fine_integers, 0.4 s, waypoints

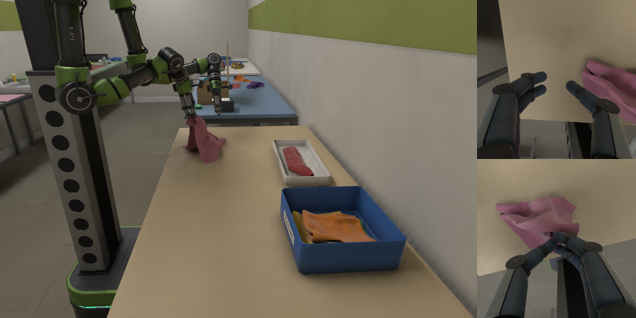R 366 1 191, 21 -3 -98, -17 -99 -1, 0, tips 0 -7 145, 12 4 147, -12 4 146. L 469 272 131, 8 0 -100, 1 -100 0, 30, tips 0 24 146, 12 -23 147, -12 -23 147. Base. Camera 497 -1219 524, 4 91 -40, 100 -5 0
36628,137,19124,31019,-2703,3267,0,0,-736,14483,1151,377,14667,-1151,422,14620,46922,27187,13096,31371,102,1321,2966,0,2364,14557,1152,-2318,14677,-1151,-2307,14655,0,0,0

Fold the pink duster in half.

36693,-808,18313,31068,-2532,3067,0,0,2062,12772,1152,-1877,13327,-1151,-1726,13405,44498,24975,12475,31320,1156,1148,2709,0,2264,14557,1151,-2218,14677,-1151,-2207,14655,-8,9,2
